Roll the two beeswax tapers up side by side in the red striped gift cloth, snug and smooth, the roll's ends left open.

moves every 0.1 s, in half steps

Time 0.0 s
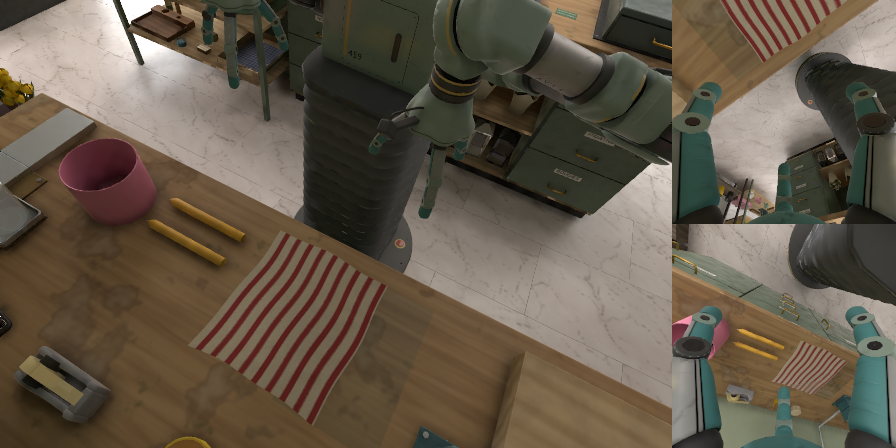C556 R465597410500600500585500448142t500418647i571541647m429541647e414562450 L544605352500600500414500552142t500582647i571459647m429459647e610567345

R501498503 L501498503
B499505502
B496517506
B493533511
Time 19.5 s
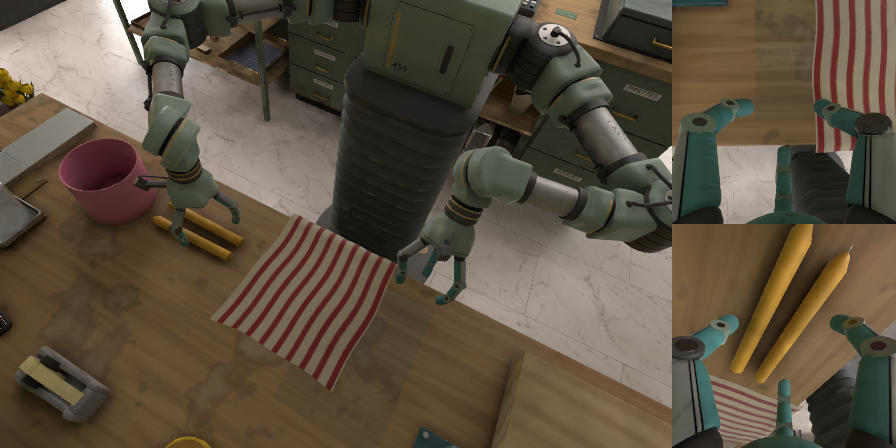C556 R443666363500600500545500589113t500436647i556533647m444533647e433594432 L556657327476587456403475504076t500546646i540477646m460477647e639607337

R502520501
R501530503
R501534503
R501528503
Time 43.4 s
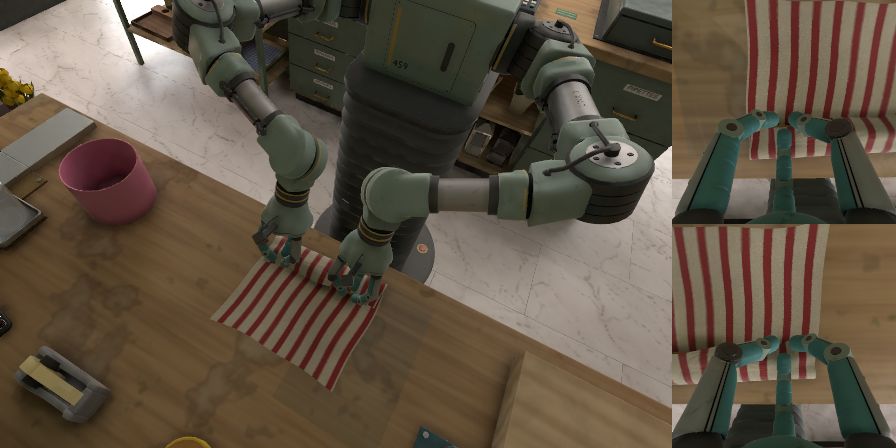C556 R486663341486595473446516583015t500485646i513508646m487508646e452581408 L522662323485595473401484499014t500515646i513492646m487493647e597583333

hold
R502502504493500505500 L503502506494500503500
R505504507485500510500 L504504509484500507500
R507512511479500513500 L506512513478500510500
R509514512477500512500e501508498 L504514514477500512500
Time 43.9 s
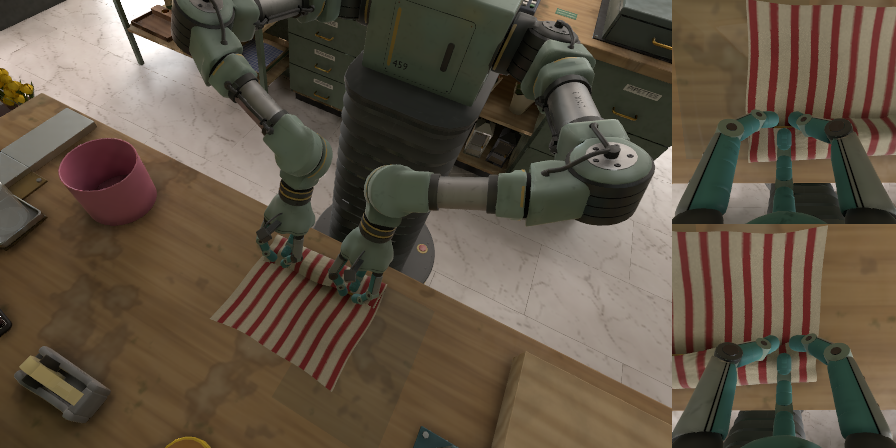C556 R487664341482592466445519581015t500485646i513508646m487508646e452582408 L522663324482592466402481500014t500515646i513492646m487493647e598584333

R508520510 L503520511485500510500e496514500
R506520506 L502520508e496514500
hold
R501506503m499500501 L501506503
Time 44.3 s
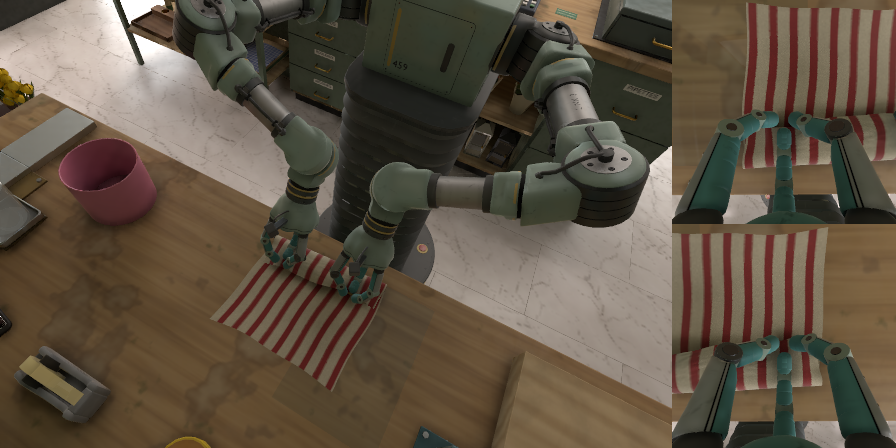C556 R487667342479589460445523580012t500485646i513508646m490507645e453583408 L522667325478589460403477501012t500515646i513492646m489494646e597585333

hold
R501502503m496501503 Lm496498501
Rm495502503 Lm495497502
Rm494502503
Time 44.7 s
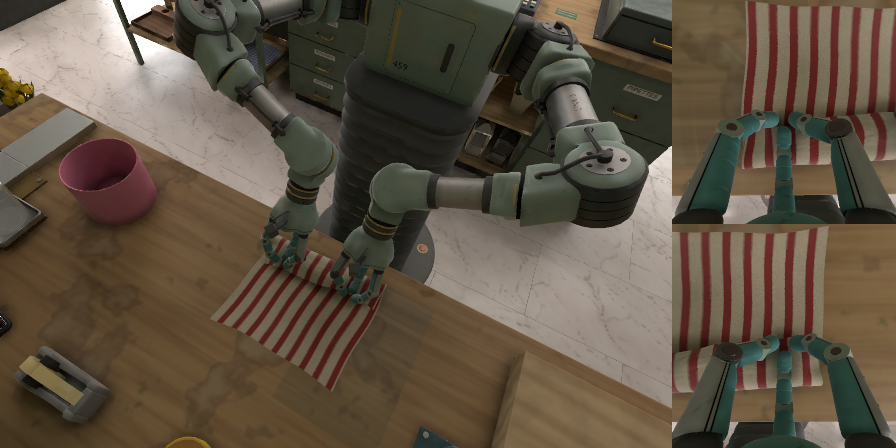C556 R487667342479589460445523580011t500485646i513508646m491506645e453583408 L522667325478589460403477501012t500515646i513492646m490494645e597586333

R498504496m493503504 L498502496m494497503
R494504490m492504504 L494504490
R491506483m492504504 L490506482m493496503
R489506480499500502500m491504504 L488506477
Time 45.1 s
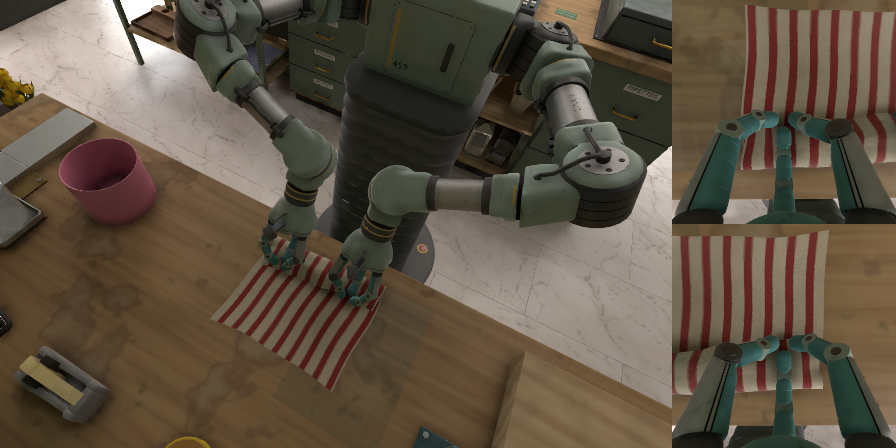C556 R487667340479589460445523580012t500485646i513508646m490506646e453584407 L521667323478589460403477501012t500515646i513492646m489494645e597586333

R487508479m491505504 L488504477497500501500m492496503
R487506479496500502500 L488504477494500503500m493496503
R487506483494500503500m491505503 L491504481490500506500m493496503
R489506487490500506500m491505503 L493504484487500506500m494497503
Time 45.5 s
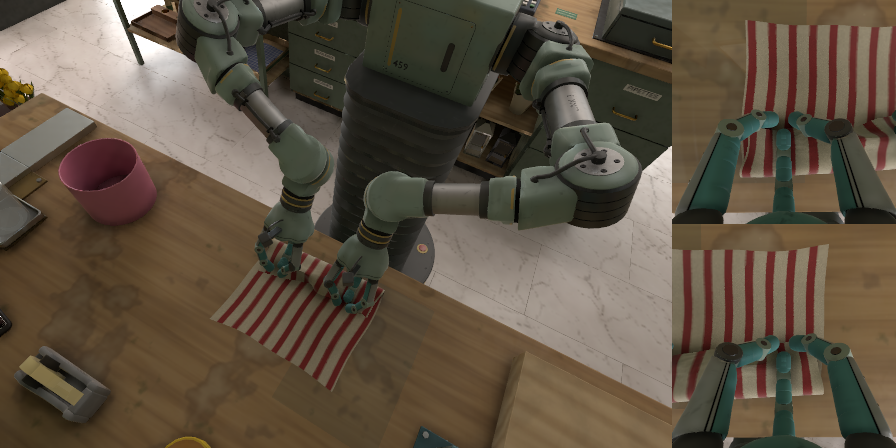C556 R485667337478588458444524580014t500485646i513508646m488507647e453585407 L519667319477588458403475502014t500515646i513492646m487492646e596587333

R492506490487500506500m492505503 L497504489484500507500
R494506494486500508500m492506503 L499504495483500509500
R496506500486500508500 L499502497483500509500
R497504501485500510500 L501502498483500509500
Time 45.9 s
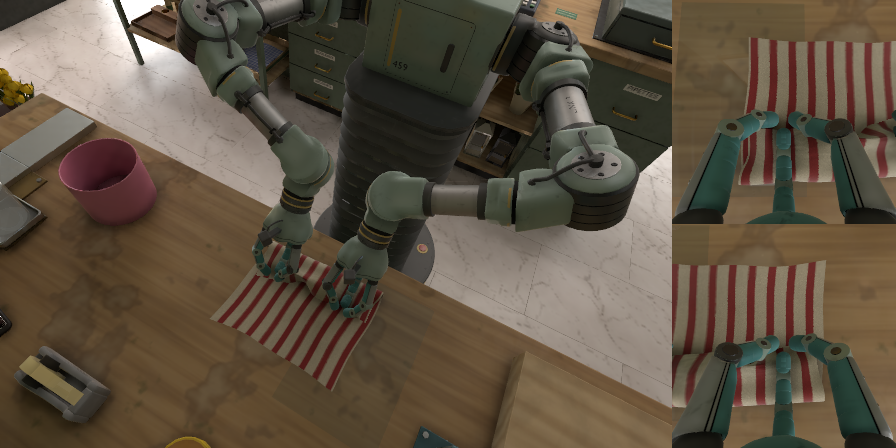C556 R484666334475584452443528577014t500485646i513508646m487506647e453585407 L518666317473582450404471505014t500515646i513492646m488492647e596588333

R497504501485500510500 L499502497483498509500
R496504500485502510500m492507502 L499502497483498509500m493497502e490504501
R496506500483502509500 L497502498483500509500e470476508
R496506500483500509500m491507503e507508492 L497502498483500509500e451448516
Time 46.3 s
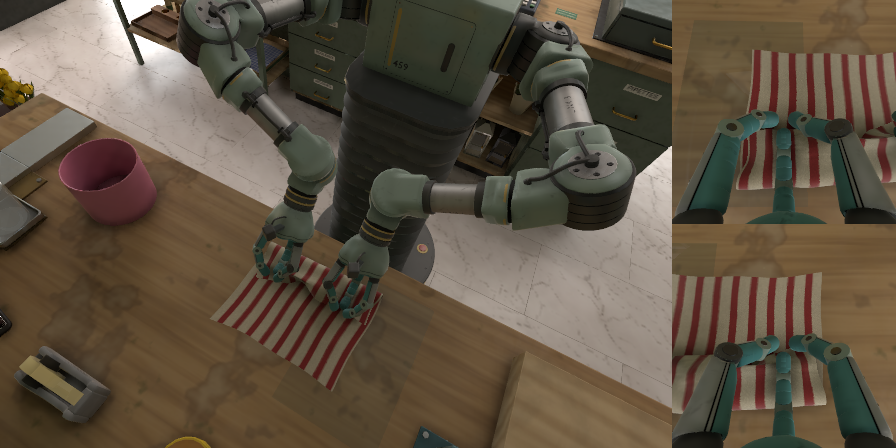C556 R483666334471578444442532575013t500485646i513508646m488506646e454586406 L518666316469576443406467507014t500515646i513492646m488493647e595587333

R497506498483500509500e517492487 L495504497484500507500e433430523
R495506497485500510500m490507504e529472478 L495502493487500506500e422424533
R492506490486500508500e540464470 L495504485491500504500e430440533
R487508486489500507500e544464472 L493504480494500503500e445462526
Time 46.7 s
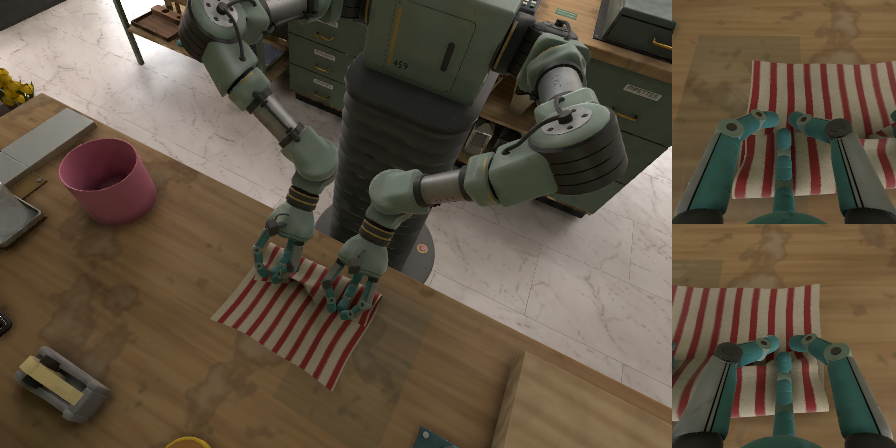C556 R483665332467571437440536572013t500485646i513508646m488507646e458581403 L516665315465570437408463510014t500515646i513492646m487493647e583574338

R485508482493500505500m489507503e533480480 L492506474495498501500e470490512
R484510479495500504500 L488506472e480504507
R484510477 L488508472496500502500e495520497
R484512477496500502500m490506503 L486508473496500502500e501524494
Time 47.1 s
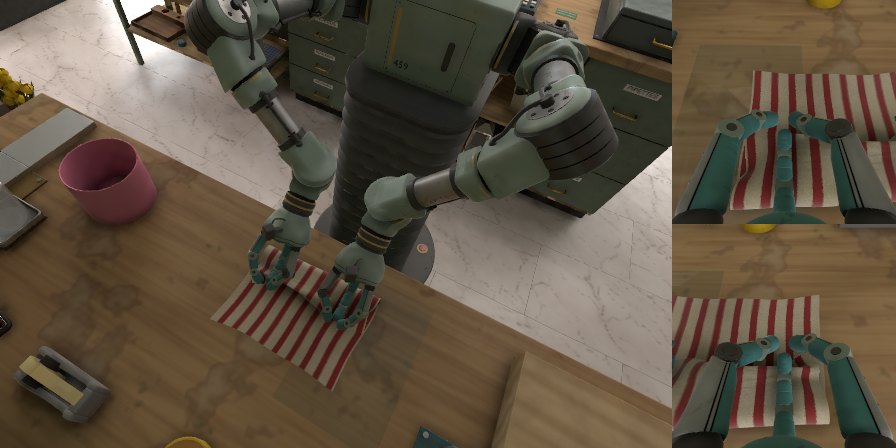C556 R480665328466568435439537570015t500485646i513508646m487508647e461578401 L515666310465568436408463510015t500515646i513492646m485492648e579572340

R485510478m491506503 L487508474m496497501e506534490
R487510479 L486506476e508530491
R486506480 L488502477m497498500e511530490
R487500483m494504501 L491494481m498499500e512522491
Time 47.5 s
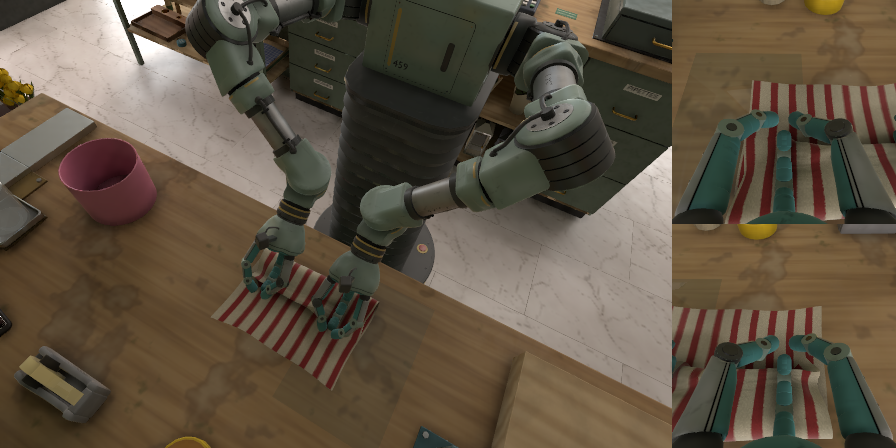C556 R478666324466567435439537570017t500485646i513508646m484510648e462579401 L512666307465568435408462511016t500515646i513492646m484491648e581575338

R496484495m495503501 L498480492m499499500e519512491
R503470511m497502500 L507466509m501500500e528498491
R516464532m501500500 L519462534m503501499e531498490
R523470548m506496498 L528470551m504502499e520484498
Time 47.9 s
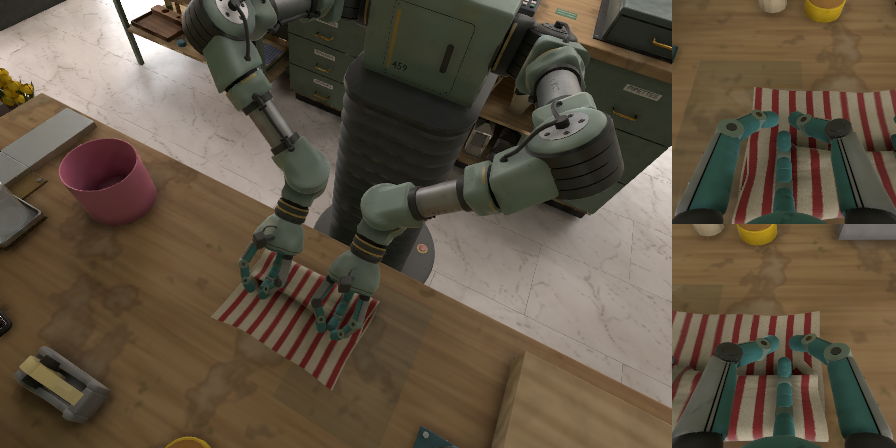C556 R478663323466567435439537570020t500485646i513508646m480512649e461576402 L512663305465567435408462511017t500515646i513492646m483490648e585576337

R521482540m507496498 L523482544e506486501
R512494523m506496498 Le496494502
R501498505
L500500500
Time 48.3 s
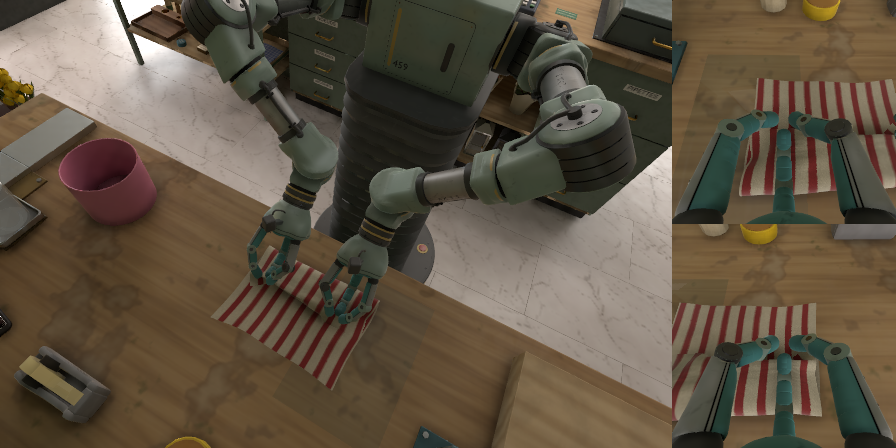C556 R481660330466567434439538570015t500485646i513508646m486508647e461574402 L515660312465567435408462511014t500515646i513492646m487492647e586573337

hold
hold
hold
R502496504
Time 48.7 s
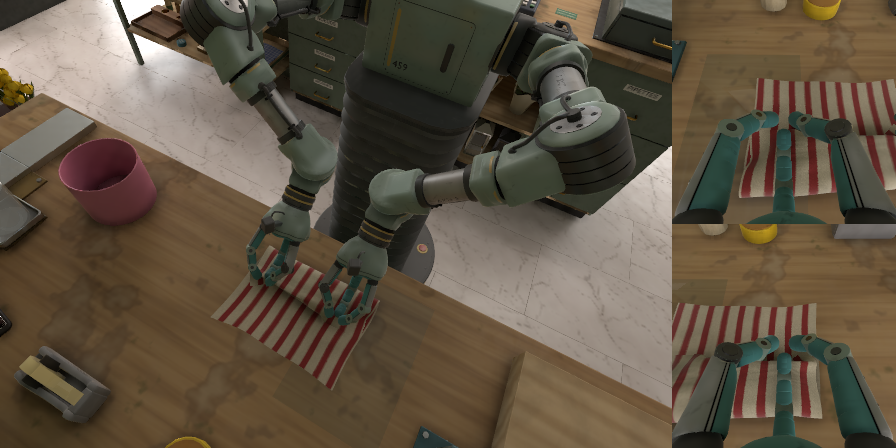C556 R480661329466567434439538570014t500485646i513508646m487508647e461574402 L515661311465567435408462511014t500515646i513492646m487492647e586573337

R504496505 L501496503
L501496503
hold
R502498501
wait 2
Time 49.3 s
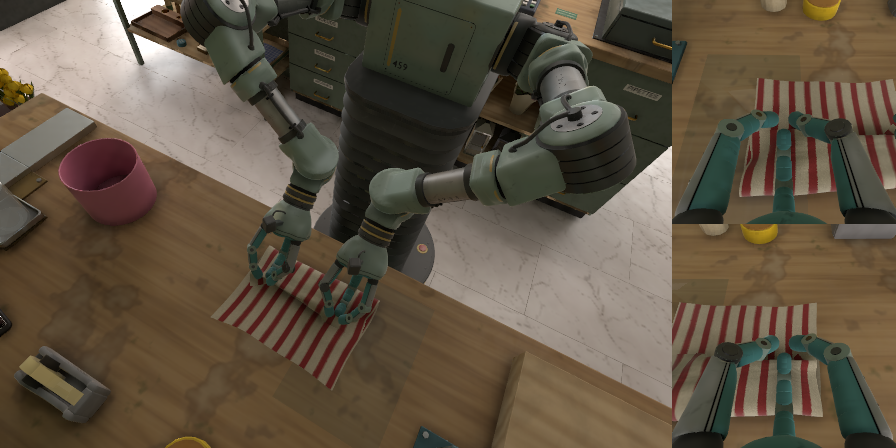C556 R481661329466567434439538570014t500485646i513508646m487508647e462574402 L515660312465567435408462511014t500515646i513492646m487492647e586573337

R503500506509500496500 L503500506510500494500
R505502512519500491500 L506504510520500489500
R505504515532502484500 L510506515531500483500
R509508517537502480500 L509506519535500479500
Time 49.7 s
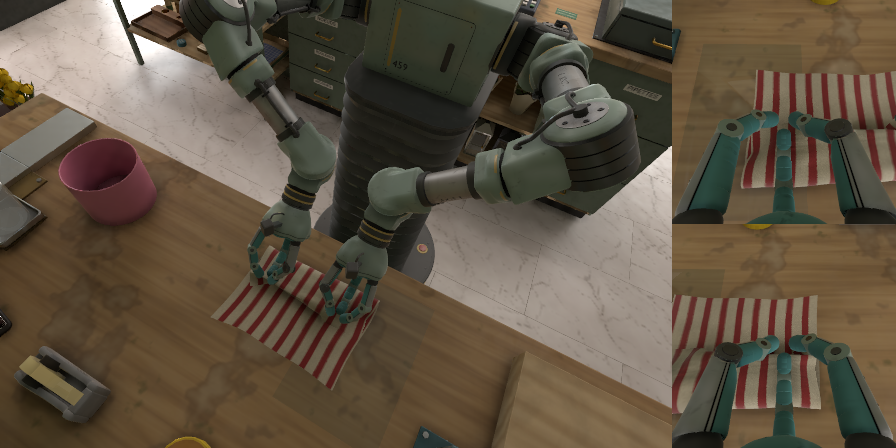C556 R481662331468574441441533574014t500485646i513508646m487508647e461572403 L516662313469575441406466507014t500515646i513492646m487492647e587572337

R509510517538500478500e493502505 L509508519537500480500e507496500
R509512517534500481500e488518505 L508512518536500482500e507512495
R506518513524500486500 L505520515525500489500e507524492
R507522509 L503522511513500494500e499524495
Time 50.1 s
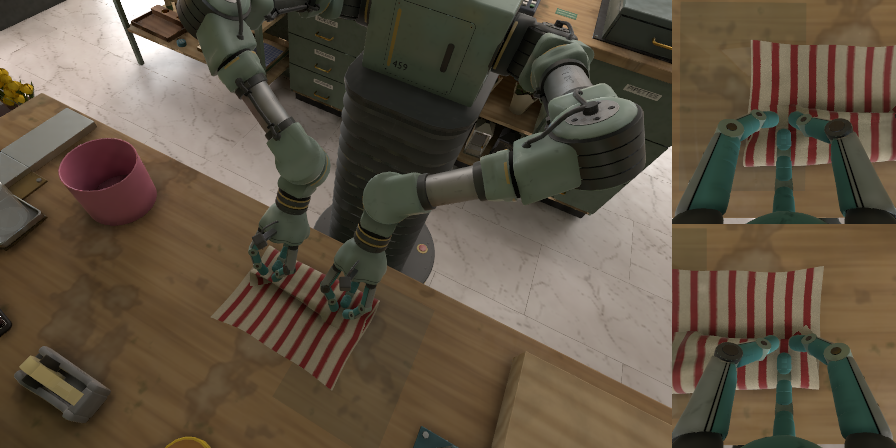C556 R483664334478588458445524580014t500485646i513508646m487508647e459573404 L518664316478588459403476501014t500515646i513492646m487492647e589572337

L503516506e498518496
R502506504
Rm497501501
hold
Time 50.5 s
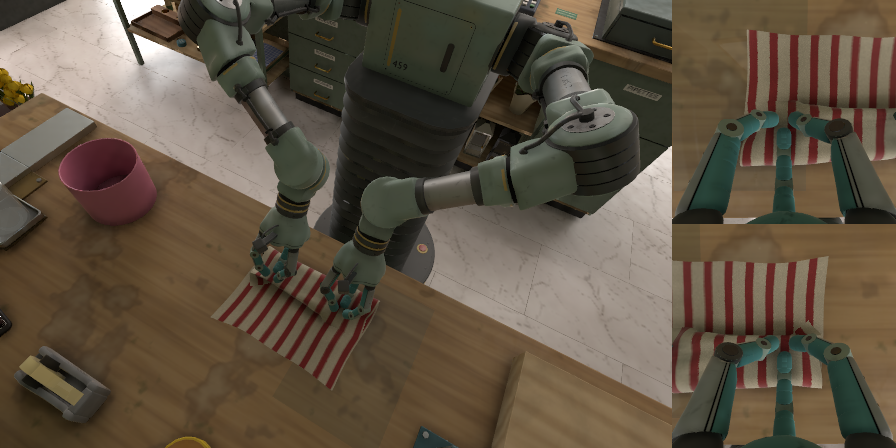C556 R483667334478589460445523580012t500485646i513508646m490506645e459575404 L518667317478589460403477501013t500515646i513492646m489493646e589574336

Rm496502502 Lm497499501
Rm495502502 L500500500
R498502496m494502503 L499502495m497498501
R494504490 L494504490m496498502
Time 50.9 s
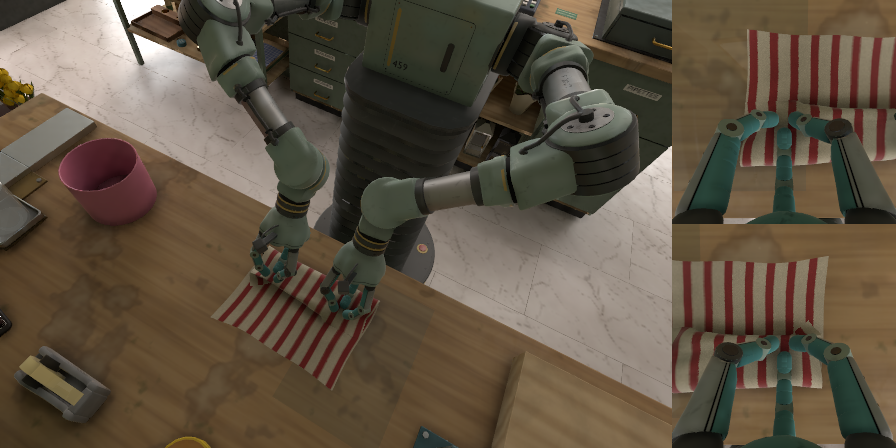C556 R483667334478589460445523580012t500485646i513508646m490506645e459575404 L518667317478589460403477501012t500515646i513492646m489494645e588574336

R491506483m493503503 L490504482m496497502
R489508480 L487504479m495497502
R487506479m492504503 L486502476497500501500m494496503
R485506478497500501500m492504504 L488502477496500502500
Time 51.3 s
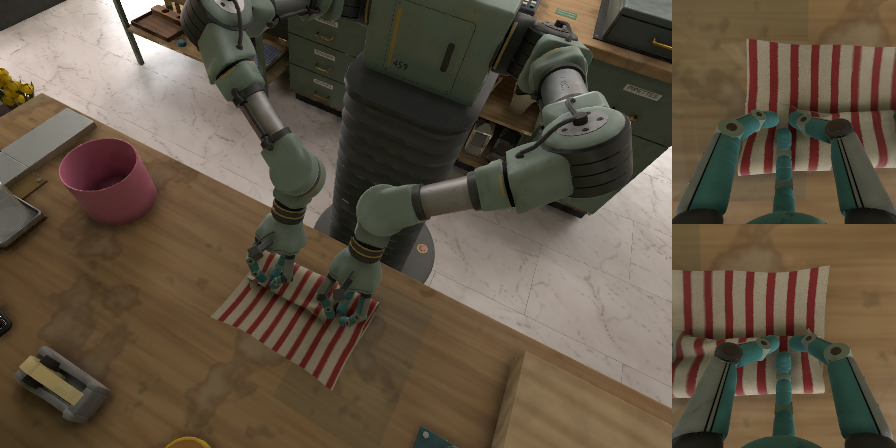C556 R482667330479589460445523580013t500485646i513508646m489506645e460576403 L516667313478589460403477501013t500515646i513492646m488493646e587575336

R489506484494500503500 L491502481491500504500
R491504488490500506500m492505504 L492502486487500506500
R496502495486500508500 L495500493483500509500m495497502
R496502495485500510500m493505503 L498500496483500509500
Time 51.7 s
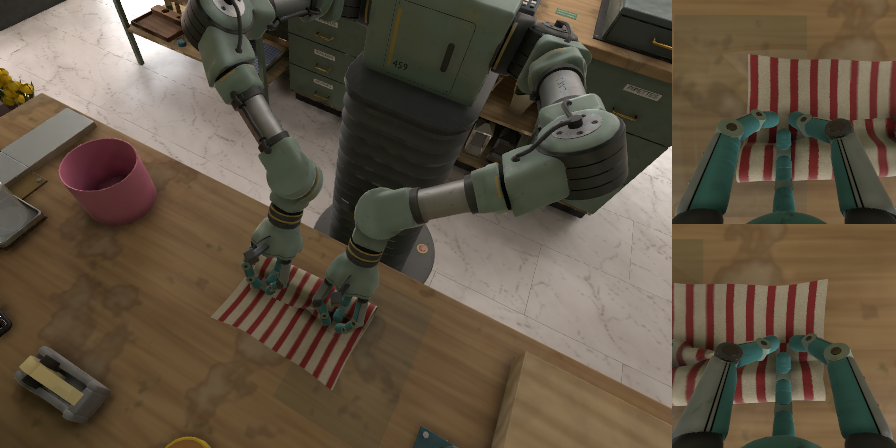C556 R480667327477587456444525579014t500485646i513508646m487507647e460577402 L514667310476586454403474503014t500515646i513492646m487492647e587576336

R497504498485500510500 L500500496483500509500
R497504498485500510500 L500500496483500509500
R497504498483500509500m494505502 L500500496483500509500m495498502
R496504500483500509500 L499500497483500509500
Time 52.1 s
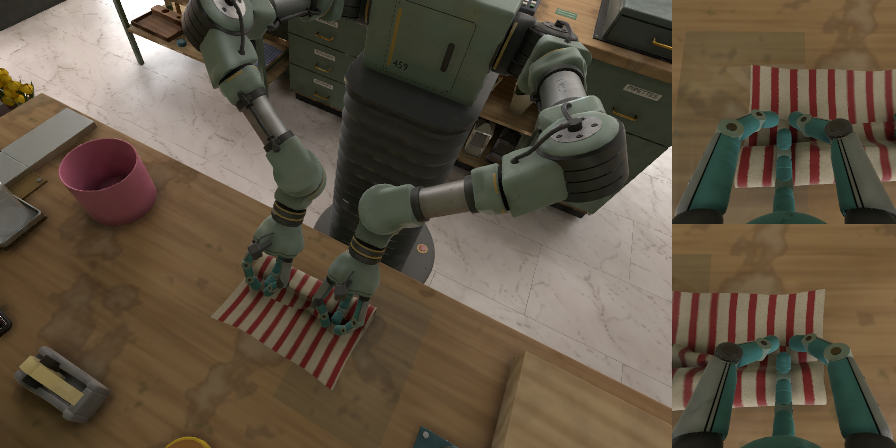C556 R479666326473581448442529576014t500485646i513508646m487507647e460578402 L514666309471580447405470505014t500515646i513492646m487493647e587577336

R496504500483500509500 L498500499483500509500
R497504501483500509500 L498500499483500509500
R497504501483500509500 L497500498483500509500
R498504499483500509500m493506502 L498500496485500510500
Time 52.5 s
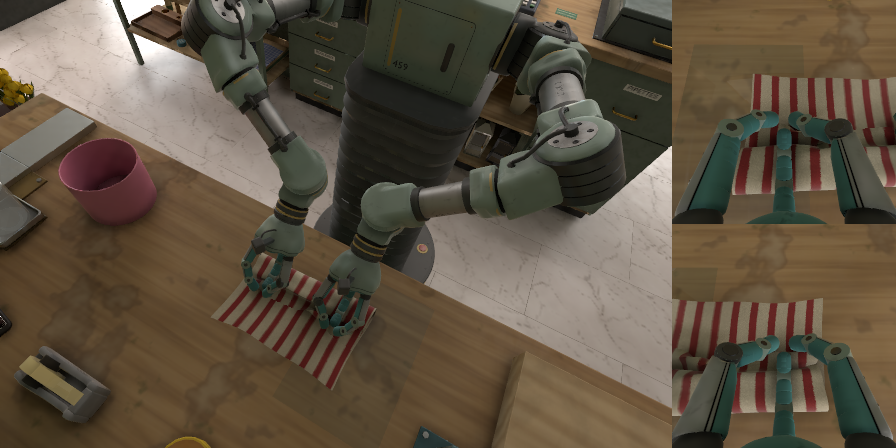C556 R479665325469575441441534573014t500485646i513508646m488507647e460579402 L513666308468573440406466508014t500515646i513492646m487493647e587579336

R496504495483500509500 L496500495486500508500e490512501
R495504493486500508500 L496502491490500506500
R491506488490500506500m492505502 L491502483
R488506481493502505500m491505502e507514492 L488504477496500502500m495497501
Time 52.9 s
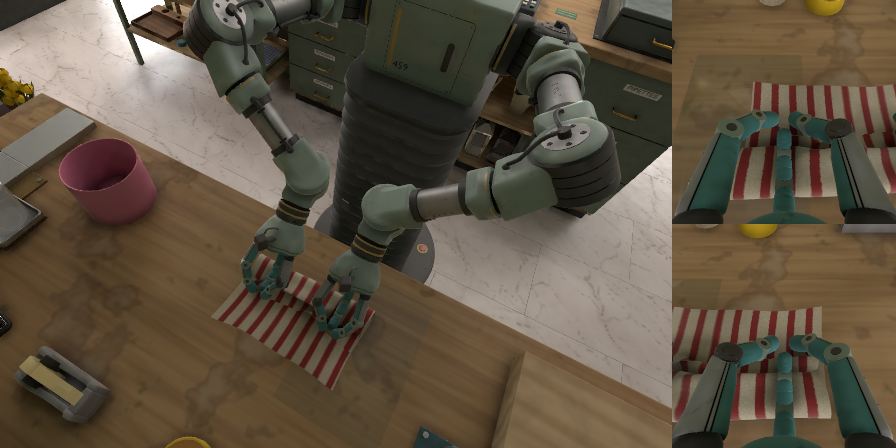C556 R478665324466568435439537571014t500485646i513508646m488508647e460581402 L512665306465568435408463511014t500515646i513492646m487493647e586580336

R485508478e508518491 L486504473
R486508476e507516492 L486506476
R486510476m494503502e507518492 L486506476
R485510478 L487504474m499499500
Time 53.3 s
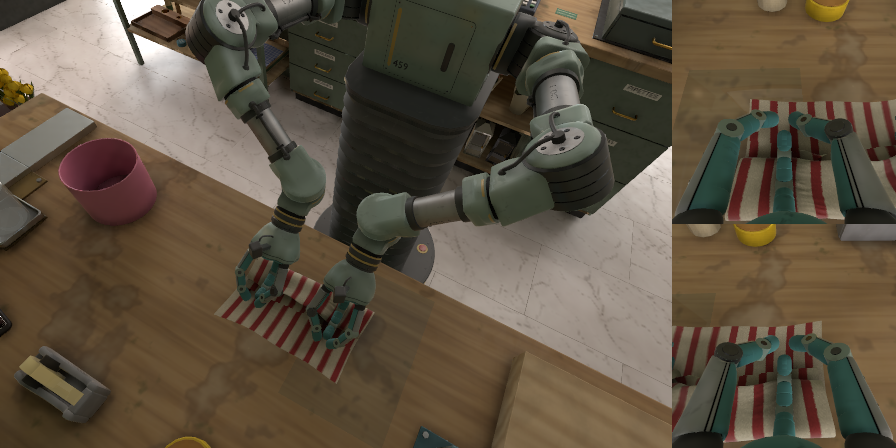C556 R476666319465568435440537571017t500485646i513508646m484510647e461582401 L510666302465568435408463511016t500515646i513492646m484491648e585582336

R485506478m497501501 L486500476
R488500481 L489494480m500499500
R495482493m499501500 L493478491m500499500
R503466506m500501500 L503462506m501500500
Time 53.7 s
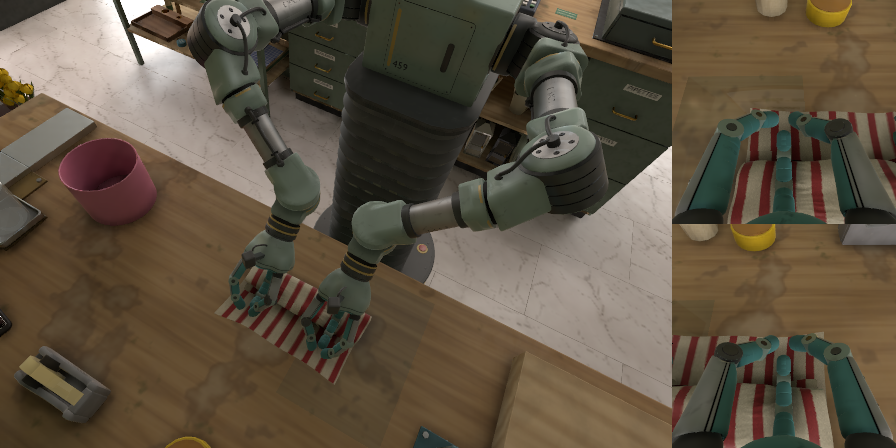C556 R474666316465568435440537571018t500485646i513508646m482510648e462583400 L508666298465568435408463511016t500515646i513492646m484491647e584583336

R513462529m501500500 L515460530m502501499
R523470544m504498499 L525470545m502502499
R519484539 L521484540
R511492520m504498499 L513494521m501501500
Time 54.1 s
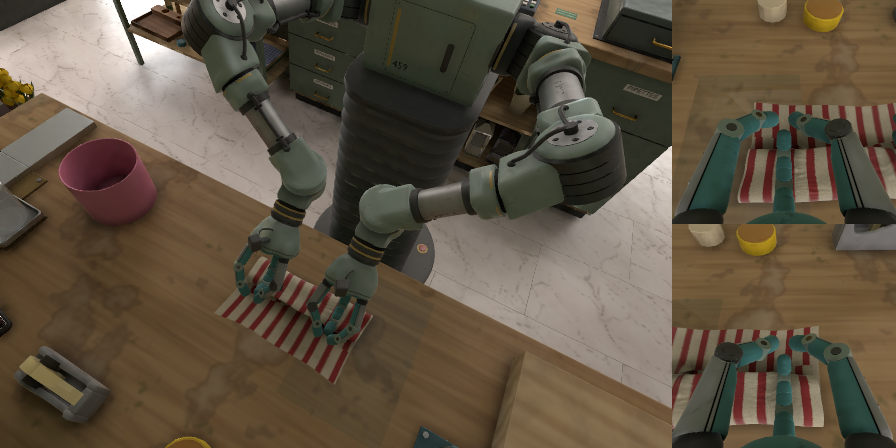C556 R476660321465567434439537570016t500485646i513508646m485509647e460578402 L511660303465567435408462511015t500515646i513492646m486492647e587577336

hold
hold
hold
L501496503
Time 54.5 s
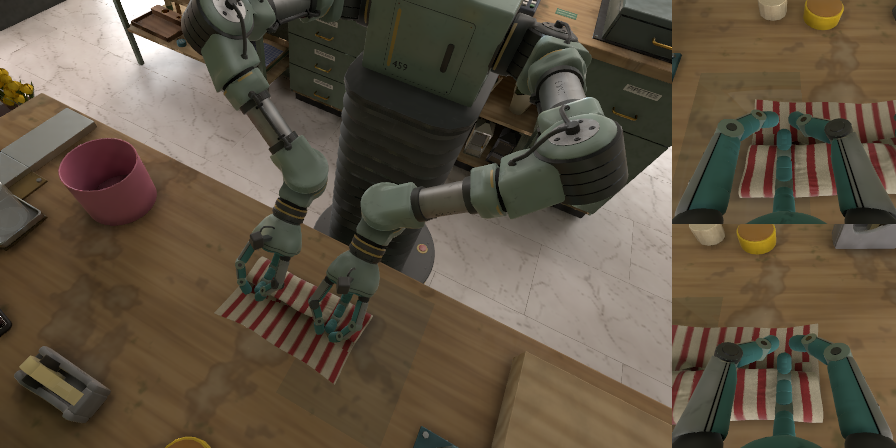C556 R476661321465567434440537570014t500485646i513508646m487508647e460578402 L511661303465567435408462511014t500515646i513492646m487492647e587577336

hold
R503498506506500497500 L503496506504500498500
R506502510514500492500 L506502510514500492500
R507504516524500486500 L508504514524500486500
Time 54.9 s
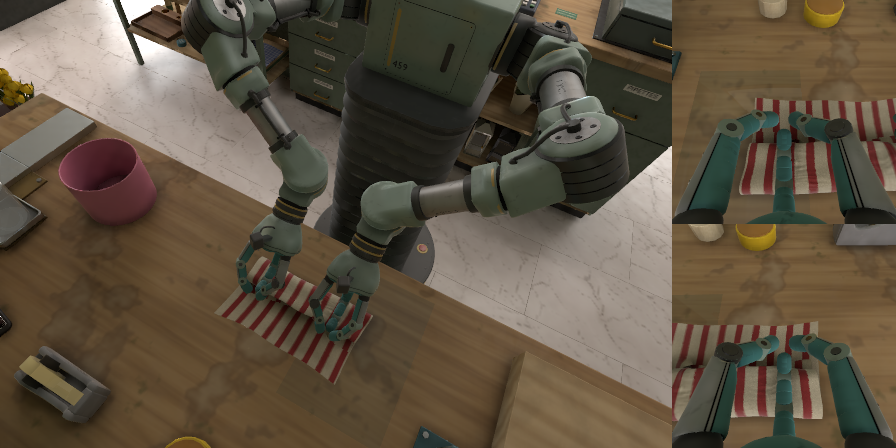C556 R477661322465568436440536571014t500485646i513508646m487508647e460577402 L511661304465568436408463511014t500515646i513492646m487492647e587577336

R509506519533500482500 L509506519534500481500e494480506
R510508522537500480500 L510508522537500480500e495488504
R512510523538500478500e507492495 L509510524537500480500e497504501
R511516520531498483500 L509516519530500485500e500522496
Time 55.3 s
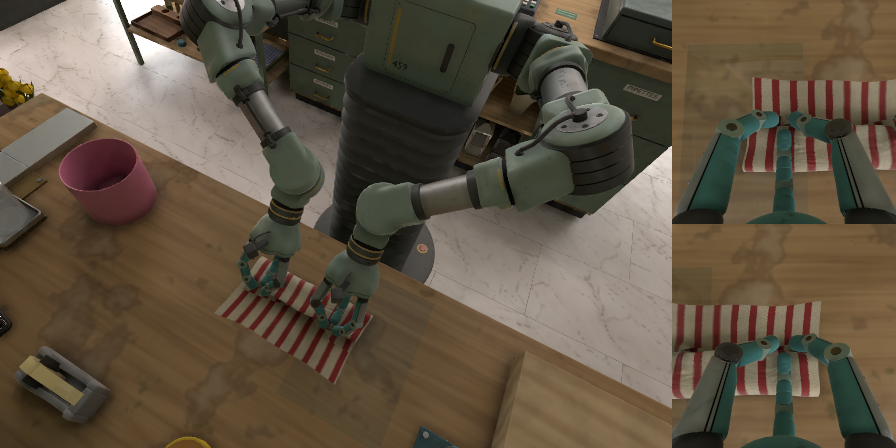C556 R479663326474584453444527578014t500485646i513508646m487508647e460575403 L513663308475584452404473503014t500515646i513492646m487492647e587574337

R508520514518498490500 L508522514519500491500
R507520509507500495500 L507520509
R504512505 L503512506
Rm497501501
